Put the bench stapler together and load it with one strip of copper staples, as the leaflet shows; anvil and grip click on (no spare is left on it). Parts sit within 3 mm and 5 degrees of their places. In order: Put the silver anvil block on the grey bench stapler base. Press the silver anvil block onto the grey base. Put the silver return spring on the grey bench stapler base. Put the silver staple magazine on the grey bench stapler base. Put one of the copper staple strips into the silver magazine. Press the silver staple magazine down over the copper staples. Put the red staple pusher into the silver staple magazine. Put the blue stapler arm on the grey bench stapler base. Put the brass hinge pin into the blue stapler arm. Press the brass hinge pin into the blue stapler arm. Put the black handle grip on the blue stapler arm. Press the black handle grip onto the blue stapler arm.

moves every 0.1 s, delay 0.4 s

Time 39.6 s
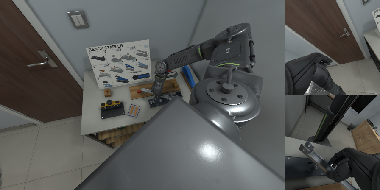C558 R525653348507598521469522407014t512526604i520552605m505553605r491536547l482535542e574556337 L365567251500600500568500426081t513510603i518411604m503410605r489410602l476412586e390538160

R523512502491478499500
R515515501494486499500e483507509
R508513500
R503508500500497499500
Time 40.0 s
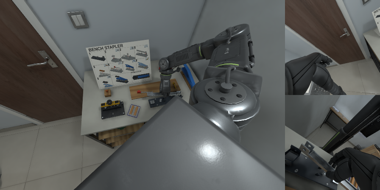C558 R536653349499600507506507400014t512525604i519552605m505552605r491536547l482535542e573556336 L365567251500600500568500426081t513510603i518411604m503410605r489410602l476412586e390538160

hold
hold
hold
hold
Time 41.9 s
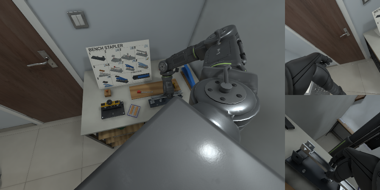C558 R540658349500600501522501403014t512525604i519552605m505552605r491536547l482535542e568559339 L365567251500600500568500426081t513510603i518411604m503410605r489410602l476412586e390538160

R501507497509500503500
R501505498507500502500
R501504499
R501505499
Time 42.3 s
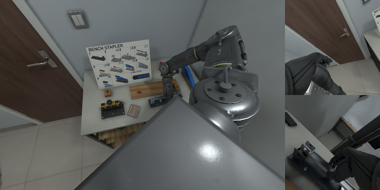C558 R540661349497600508524508403014t512525604i519552605m505552605r491536547l482535542e570559338 L365567251500600500568500426081t513510603i518411604m503410605r489410602l476412586e390538160

R500504498t502526489i499486495
hold
R501501497499500500500
R501501498496500500500
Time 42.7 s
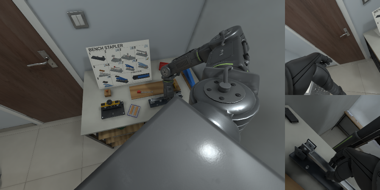C558 R540663349495599516524517404014t512525604i519552605m505552605r491536547l482535542e572559337 L365566251500600500568500426081t513510603i518411604m503410605r489410602l476412586e390538160

R501502500491500498500e491510503
R500502502487500497500
R500503503486500497500
R500503503487500497500
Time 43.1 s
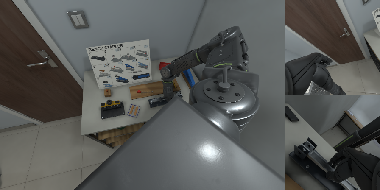C558 R540665349494598517524517404014t511525604i520552605m505553605r491536547l482535542e571559338 L365567251500600500568500426081t513510603i518411604m503410605r489410602l476412586e390538160

R501502502
R502501500496500499500
hold
hold
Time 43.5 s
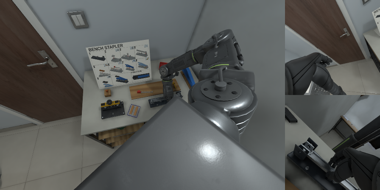C558 R541665349497600504524505403014t512525604i520552605m505552605r491536547l482535542e567563339 L365566251500600500568500426081t513510603i518411604m503410605r489410602l476412586e390538160

hold
hold
hold
Rt502514496i499493498m500493497
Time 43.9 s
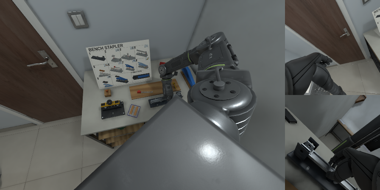C558 R541666349499600497524497403014t511525604i520552605m505552605r491536547l482535542e564565340 L365566251500600500568500426081t513510603i518411604m503410605r489410602l476412586e390538160

R500500499t500499500i500499500m500499500
Ri500501500m500501500
Rt500499500i500502500m500502500
Rt500499500i500502500m500502500
Rt500498500i500503500m500503500
R500499499t500493500i500507500m500507500r500499503l500499503
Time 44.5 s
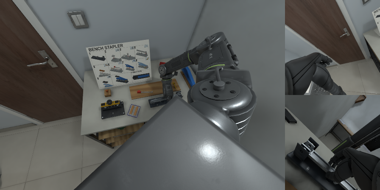C558 R541666349499600497524497403017t512523605i520553605m505553606r491536547l482535542e564565340 L365566251500600500568500426081t513510603i518411604m503410605r489410602l476412586e390538160

Rt501495500i500506500
Rr500498506l501498505
Rr500500503l500499502
R500497499t501505499i500498499m500498499r500499505l501499504
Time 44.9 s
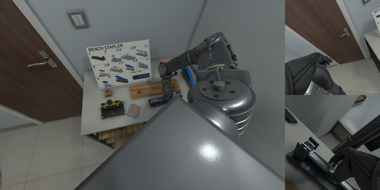C558 R541666349499600497524497403020t512522605i520555605m505555606r491536547l482535542e564565340 L365566251500600500568500426081t513510603i518411604m503410605r489410602l476412586e390538160

R500492499t501513497i499494499m500494498r500499502l500500502
R497484498502503500500t500502500i500498500m500498500r500499503l501500503
R493477497505507501500t500508498i499496499m500496499r501500500l501500500
R486476494509514501500t500507498i500496499m500496499r500501498l500500498
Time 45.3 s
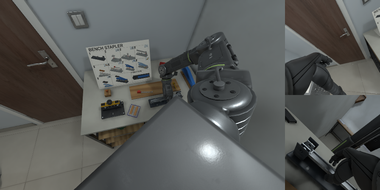C558 R541666349499600497524497403031t512517605i520561606m505562606r491535552l482533547e564565340 L365566251500600500568500426081t513510603i518411604m503410605r489410602l476412586e390538160

R480481491512521502500t501510497i499495499m500495498r500500497l500500498
R474488488515526501500t500497502i500502501m500501501r500500501l500500501
R471492487516529500500t499491503r500500502
R468494487516530499500i501503501r500500502
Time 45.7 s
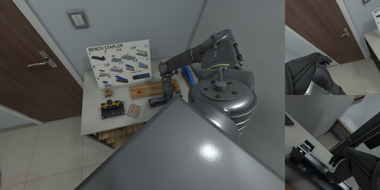C558 R539661349498600500519501402017t513526603i519556604m505557604r492534555l482533549e567562339 L365567251500600500568500426081t513510603i518411604m503410605r489410602l476412586e390538160

R467495487515531498500l500500501
R466496487513532497500e496498503
R465496487511533496500e491499506
R464497487509534496500e485502509
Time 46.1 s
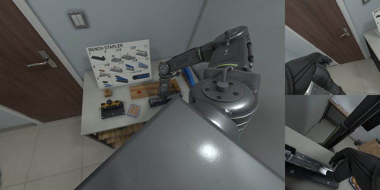C558 R531657346501598518490518402018t513525604i519556605m505556605r492534555l482533549e574558336 L365566251500600500568500426081t513510603i518411604m503410605r489410602l476412586e390538161

R463499487507535497500e481503511
R464501488504535498500e479506511
R463503489501535499500
R464505488499535501500
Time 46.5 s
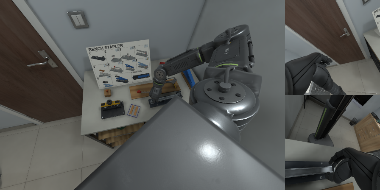C558 R520656343514594530458534416021t512522605i520557605m505557605r492534555l482533550e574557336 L365566252500600500568500426081t513510603i518411604m503410605r489410602l476412586e390538161

R465506489497535504500
R466505489496535507500
R468505490496534510500
R468505490496533512500
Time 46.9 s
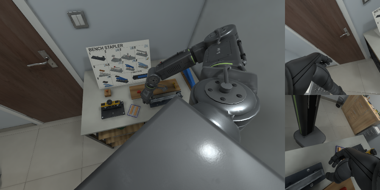C558 R508656339529592526430539440021t512522605i520557605m505557605r492534555l482533550e567559340 L365567251500600500568500426081t513510603i518411604m503410605r489410602l476412586e390538161

R469505490496532514500
R470506490497531516500
R472506489499531517500
R475508490500529516500
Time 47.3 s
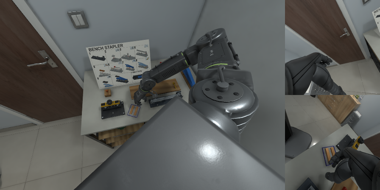C558 R496658336529595510409531472021t512522605i520557605m505557605r492534555l482533550e562563342 L365566251500600500568500426081t513510603i518411604m503410605r489410602l476412586e390538160

R478512491501525515500
R483515493502519512500
R490516496502513508500
R495513498502507505500
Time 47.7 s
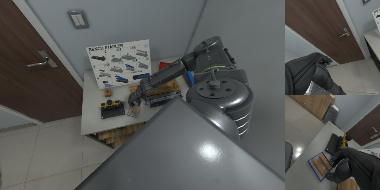C558 R485661332514599500401514505021t512522605i520557605m505557605r492534555l482533550e562569340 L365566251500600500568500426081t513510603i518411604m503410605r489410602l476412586e390538160

R499508499
hold
hold
hold
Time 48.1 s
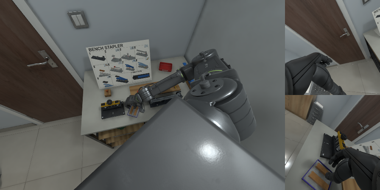C558 R479665330502600500404502526021t512522605i520557605m505557605r492534555l482533550e562579336 L365566251500600500568500426081t513510603i518411604m503410605r489410602l476412586e390538161

hold
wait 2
R501500500
hold
hold
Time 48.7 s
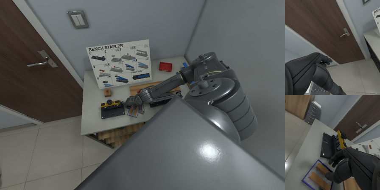C558 R479667330500600501404500528021t512522605i520557605m505557605r492534555l482533550e563581335 L365566251500600500568500426081t513510603i518411604m503410605r489410602l476412586e390538161

R501502501i500499500m500499500
R501505501
R500511501499501500500
R500514500
R500514500
R500511499
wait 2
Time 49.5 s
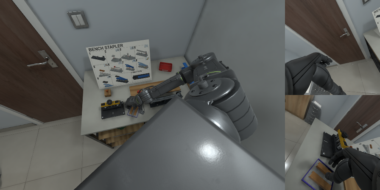C558 R479669330500600500404500528021t512522605i520556605m505556605r492534555l482533550e562582335 L365566251500600500568500426081t513510603i518411604m503410605r489410602l476412586e390538161

hold
R501500500
hold
hold
